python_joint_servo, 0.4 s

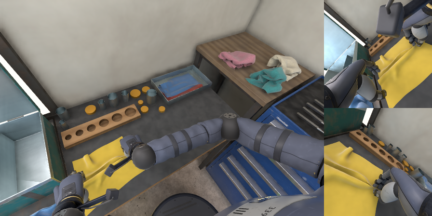R joints 57 -13 -92 82 20 -84 85, 428 222 16, 0 4 -100, 98 21 1, 0, tips 16 38 123, 23 53 125, 6 54 124, -10 43 56, -22 42 51. L joints 51 103 -93 142 11 -50 87, 329 390 63, 4 7 -100, -98 -20 -6, 55, tips 15 -12 124, 23 -82 126, 6 -82 125, -10 -40 66, -22 -40 60. Torso joints 687. Base. Camera 170 213 665, 55 -26 -80, -33 -94 8
right.servo_j([1.001, -0.221, -1.605, 1.428, 0.356, -1.473, 1.484])
right.gripper.move(0.000)
right.move_thumb(0.016, 0.038, 0.123)
right.move_index(0.023, 0.053, 0.125)
right.move_middle(0.006, 0.054, 0.124)
right.move_ring(-0.010, 0.043, 0.056)
right.move_little(-0.022, 0.042, 0.051)
left.servo_j([0.889, 1.799, -1.626, 2.482, 0.190, -0.870, 1.527])
left.gripper.move(0.055)
left.move_thumb(0.015, -0.012, 0.124)
left.move_index(0.023, -0.082, 0.126)
left.move_middle(0.006, -0.082, 0.125)
left.move_ring(-0.010, -0.040, 0.066)
left.move_little(-0.022, -0.040, 0.060)
torso.move(0.687)
base.move(0.000, 0.000, 0.000)

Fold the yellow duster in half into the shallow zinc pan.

right.servo_j([1.014, -0.223, -1.587, 1.446, 0.369, -1.499, 1.474])
right.move_thumb(0.017, 0.054, 0.117)
right.move_index(0.021, 0.042, 0.121)
right.move_middle(0.006, 0.048, 0.121)
right.move_ring(-0.011, 0.043, 0.056)
left.move_ring(-0.010, -0.040, 0.067)
